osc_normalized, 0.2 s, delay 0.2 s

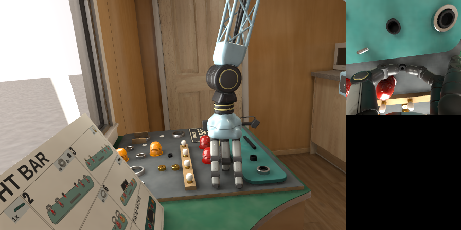R 572 143 15, 1 1 -100, -6 100 1, 13, tips 0 -21 157, 30 119 162, 0 15 159, -30 118 162. Base. Camera 550 847 381, 24 -94 -26, -97 -22 -9

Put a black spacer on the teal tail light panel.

[-0.002, 0.000, 0.066, 0.001, 0.004, -0.021, 1.00, 0.000, 0.008, -0.004, 0.000, -0.032, 0.023, 0.000, 0.000, 0.000, 0.000, -0.007, 0.002, 0.000, 0.000, 0.000]
